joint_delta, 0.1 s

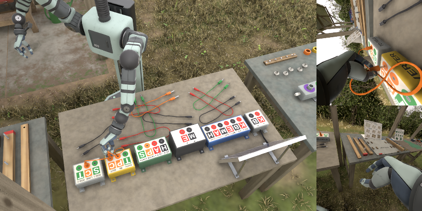R joints 157 16 -73 126 -72 -21 -20, 350 -370 253, 6 54 -84, 99 -11 0, 14, tips 12 21 105, 13 58 105, 5 36 63, -9 34 56. L joints 122 20 -8 94 -24 26 -84, 634 331 97, 55 44 -71, -68 73 -7, 4, tips 13 -28 105, 13 -51 106, 6 -38 53, -9 -36 47. Torso joints 715. Base. Camera 993 780 1238, -53 -25 -81, -43 90 0

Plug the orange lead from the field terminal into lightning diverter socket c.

R499500501499500501501501t500500500i500500500m500500501r500501500 L491508500497485508494496t502484494i503517494m500500500r500500500 B500500500
